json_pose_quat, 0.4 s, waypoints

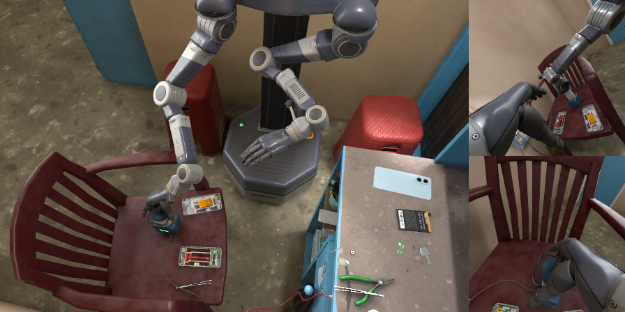R 624 -338 597, 50 0 -87, -1 -100 0, 72, tips 15 -12 123, 15 106 124, 6 44 74, -10 40 67, -21 39 60. L 399 -19 762, 28 -41 -87, -50 70 -50, 96, tips 15 12 123, 21 -106 124, 4 -106 125, -13 -107 122, -28 -104 102. Camera 978 71 1768, -49 -14 -86, -21 98 -4
{"right": {"position": [0.624, -0.338, 0.597], "rotation": [0.000, -0.966, 0.006, -0.257], "gripper": 0.072, "thumb": [0.015, -0.012, 0.123], "index": [0.015, 0.106, 0.124], "middle": [0.006, 0.044, 0.074], "ring": [-0.010, 0.040, 0.067], "little": [-0.021, 0.039, 0.060]}, "left": {"position": [0.399, -0.019, 0.762], "rotation": [0.076, -0.293, 0.920, -0.248], "gripper": 0.096, "thumb": [0.015, 0.012, 0.123], "index": [0.021, -0.106, 0.124], "middle": [0.004, -0.106, 0.125], "ring": [-0.013, -0.107, 0.122], "little": [-0.028, -0.104, 0.102]}}

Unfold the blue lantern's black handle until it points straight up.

{"right": {"position": [0.625, -0.338, 0.597], "rotation": [0.000, -0.966, 0.005, -0.258], "gripper": 0.061, "thumb": [0.015, -0.005, 0.125], "index": [0.015, 0.096, 0.125], "middle": [0.006, 0.043, 0.075]}}
